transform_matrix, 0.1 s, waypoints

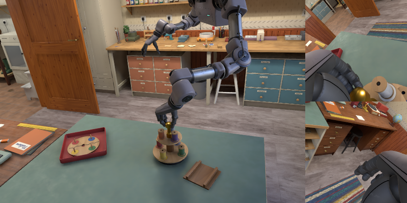R 350 -360 276, 0 0 -100, 100 0 0, 96, tips 15 -12 123, 26 105 124, 5 106 125, -16 106 122, -40 102 103. L 468 489 181, 0 0 -100, -54 84 0, 23, tips 17 -27 124, 22 -67 125, 5 -64 125, -12 -43 56, -28 -40 51. Base. Camera 692 1377 763, -16 -88 -45, -97 22 -9
right matrix: 0.000 1.000 0.000 0.350 1.000 0.000 0.000 -0.360 0.000 0.000 -1.000 0.276; gripper: 0.096; thumb: 0.015 -0.012 0.123; index: 0.026 0.105 0.124; middle: 0.005 0.106 0.125; ring: -0.016 0.106 0.122; little: -0.040 0.102 0.103
left matrix: -0.840 -0.542 0.004 0.468 -0.542 0.840 -0.001 0.489 -0.002 -0.003 -1.000 0.181; gripper: 0.023; thumb: 0.017 -0.027 0.124; index: 0.022 -0.067 0.125; middle: 0.005 -0.064 0.125; ring: -0.012 -0.043 0.056; little: -0.028 -0.040 0.051
base: 0.000 0.000 0.000

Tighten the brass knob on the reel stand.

left matrix: -0.830 -0.558 0.002 0.467 -0.558 0.830 0.001 0.488 -0.003 0.000 -1.000 0.181; gripper: 0.009; thumb: 0.013 -0.060 0.110; index: 0.021 -0.048 0.119; middle: 0.005 -0.048 0.118; ring: -0.011 -0.041 0.057; little: -0.027 -0.040 0.051
